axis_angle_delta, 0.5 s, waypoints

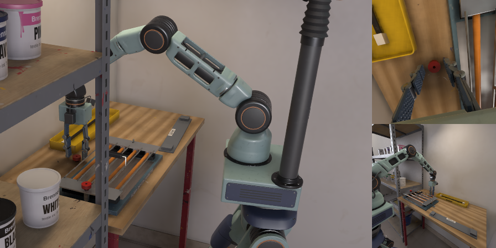R 616 -110 19, -1 0 -100, -99 13 1, 49. Base. Camera 124 1335 795, 7 -92 -39, -99 -11 7

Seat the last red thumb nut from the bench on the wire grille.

position: 0.0 0.0 -0.6; rotation: 0.03 -0.10 0.99 0.5; gripper: 0.9
